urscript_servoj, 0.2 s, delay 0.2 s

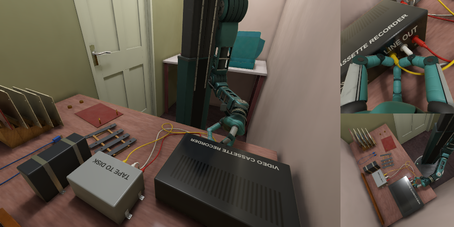R joints 24 -10 100 82 34 65, 378 -315 42, 15 -86 -49, -66 28 -69, 12, tips 0 -17 136, 11 6 136, -11 6 136. Torso joints 651. Base. Camera 641 -678 438, -72 46 -52, 53 85 1
servoj([0.4153, -0.1755, 1.7378, 1.4240, 0.5875, 1.1387])
rq_move(235)
set_thumb([0.000, -0.017, 0.136])
set_index([0.011, 0.006, 0.136])
set_middle([-0.011, 0.006, 0.136])
set_torso([0.651])
set_base([0.000, 0.000, 0.0000])

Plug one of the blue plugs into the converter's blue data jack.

servoj([0.4128, -0.1762, 1.7399, 1.4245, 0.5900, 1.1372])
rq_move(216)
set_thumb([0.000, -0.020, 0.136])
set_index([0.017, 0.010, 0.136])
set_middle([-0.017, 0.010, 0.136])
set_base([0.000, 0.000, 0.0003])
